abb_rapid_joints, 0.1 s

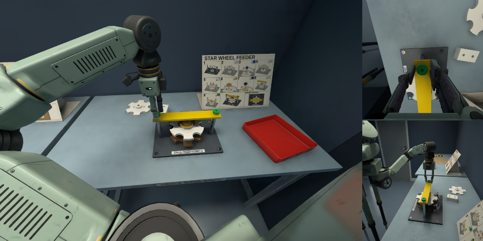R joints -49 116 64 110 56 103 -138, 596 -103 166, 0 0 -100, 92 -40 0, 34. Torso joints 606. Base. Head -25 43. Camera 231 -35 460, 66 -31 -69, -43 -90 0
MoveAbsJ [-48.6,115.8,64.0,110.4,55.9,102.7,-138.1], vmax, fine, tool0;
g_MoveTo 34.0;
Set_torso [605.6];
Set_base [0.0,0.0,0.0];
Set_head [-25.2,43.4];

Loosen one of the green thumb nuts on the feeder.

MoveAbsJ [-45.5,110.2,60.9,110.6,59.4,107.9,-114.2], vmax, fine, tool0;
g_MoveTo 39.9;
